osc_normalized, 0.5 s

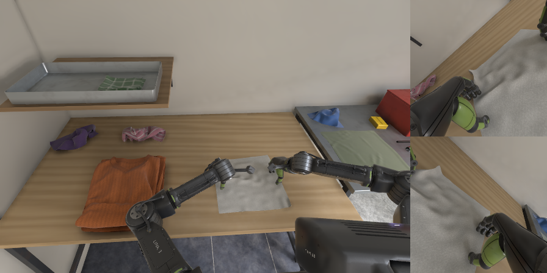R 564 -129 15, 1 0 -100, 100 8 1, 50, tips 14 14 124, 21 79 125, 4 79 125, -12 80 121, -28 82 109. L 552 113 15, 2 0 -100, -100 0 -2, 50, tips 15 -14 124, 21 -79 125, 4 -79 125, -13 -80 122, -28 -82 109. Base. Camera -46 231 777, 76 -6 -65, -6 -100 1

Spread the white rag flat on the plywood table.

[0.003, 0.000, -0.002, 0.000, 0.000, 0.000, 0.41, 0.008, 0.120, -0.017, 0.000, -0.058, -0.003, 0.000, -0.031, -0.004, 0.000, -0.036, 0.000, -0.001, -0.039, 0.000, 0.000, 0.000, 0.000, 0.000, 0.000, 0.000, 0.41, 0.006, -0.121, -0.017, 0.000, 0.063, -0.003, 0.000, 0.030, -0.003, 0.000, 0.035, 0.000, 0.000, 0.037, 0.000, 0.000, 0.000, 0.000]
